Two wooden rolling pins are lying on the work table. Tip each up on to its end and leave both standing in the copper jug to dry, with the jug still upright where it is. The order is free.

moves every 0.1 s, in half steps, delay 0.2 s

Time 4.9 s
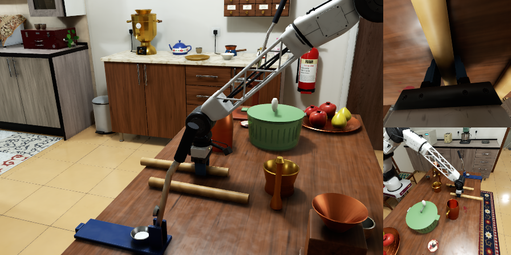C521 R508646520501600500469500405030e625498480

R505398509510484480500
R507410513512480474500
R509422515515478471500
R508424516515478471500
R509426517515478471500
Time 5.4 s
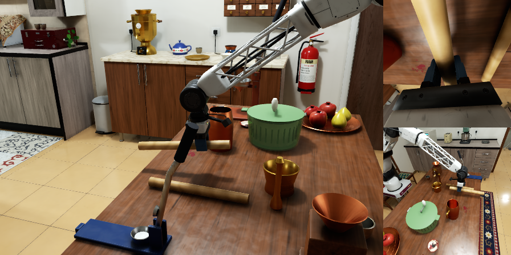C521 R510622522517598509482512402030e628492476

R509428517515478471500
R508424519514478473500
R510426520514478473500
R510428523515478471500
R509428525515478471500
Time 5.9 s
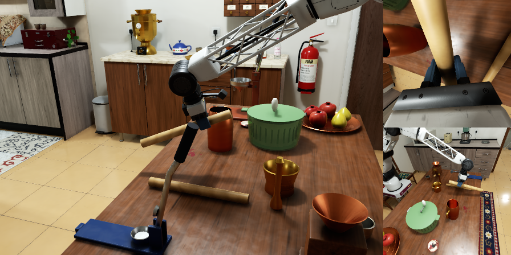C521 R512604527537590524505524403030e628490474

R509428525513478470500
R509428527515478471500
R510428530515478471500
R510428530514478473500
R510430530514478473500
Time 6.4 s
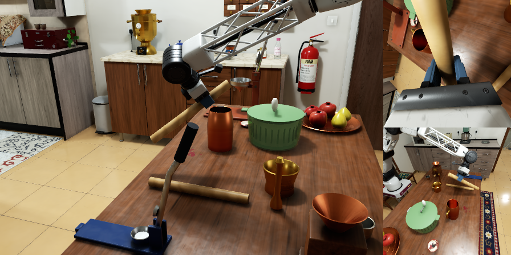C521 R515584533552573544532531410030e628489472

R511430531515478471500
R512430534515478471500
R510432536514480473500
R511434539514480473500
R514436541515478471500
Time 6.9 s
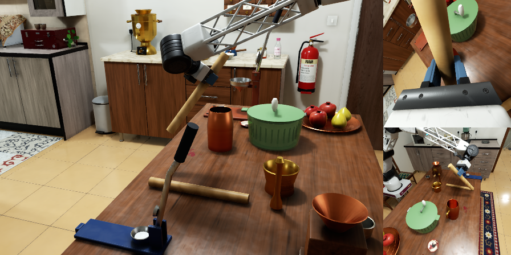C521 R518563543558549565559529425031e631485471

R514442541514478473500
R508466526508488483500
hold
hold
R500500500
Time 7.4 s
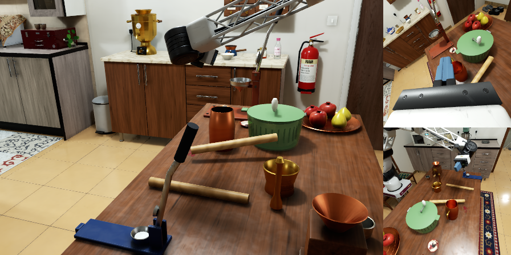C521 R521550551556530577575521437000e634482471

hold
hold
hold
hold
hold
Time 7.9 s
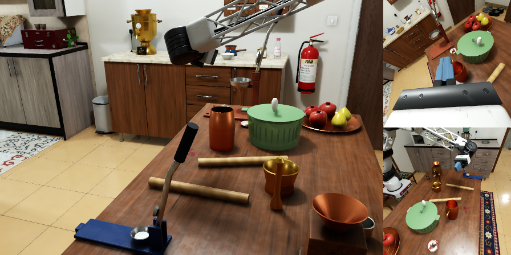C521 R521550551556530577575521437000e634482471

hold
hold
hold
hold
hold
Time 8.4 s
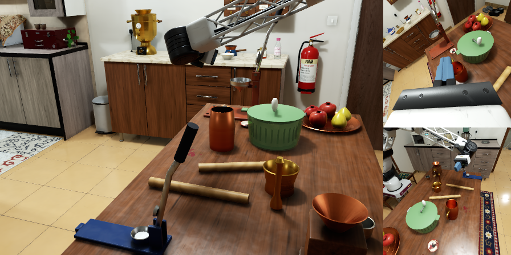C521 R521550551556530577575522437000e634482471

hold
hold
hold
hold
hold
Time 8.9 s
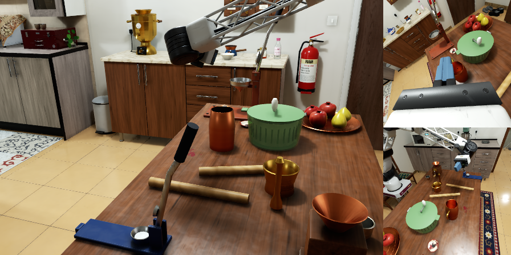C521 R521550551556530577575522437000e634482471

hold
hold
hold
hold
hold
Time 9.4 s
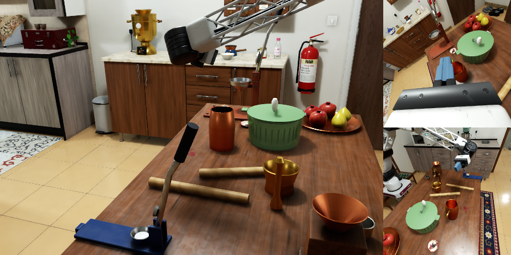C521 R521550551556530577575522437000e634482471

R501520486499502502540
R502540468498504506540
R501558453495510514540
R503564444491516521540
R503566444489520524540
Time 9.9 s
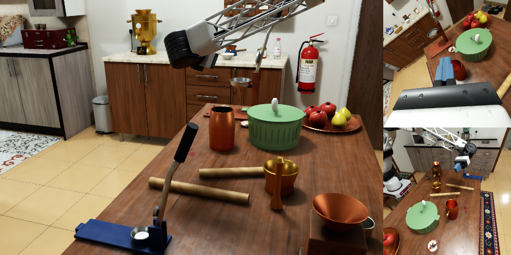C521 R521554548556532576574522436000e633483470

R502560448486520527540
R501558453486520527532
R501556453486522527500
R501558453486522527500
R501556453489522527500
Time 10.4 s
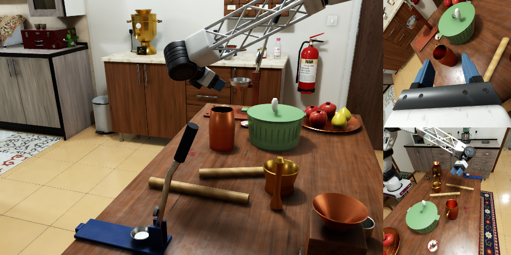C521 R521571534559552562556530423067e632484467

R499556452489522527500
R499554452486520527500
R499554452486520527500
R498554453486520527500
R498556453486520527500
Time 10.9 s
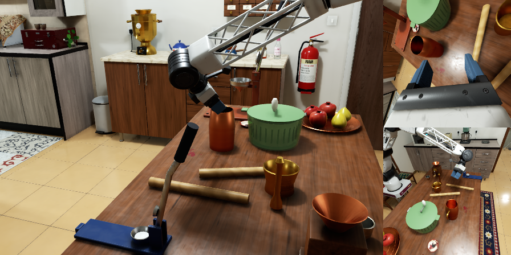C521 R521586521554572544531532410070e632484466

R498554450488522529500
R498554450488522529500
R498554453486520527500
R498554453488520526500
R497550452489520527500
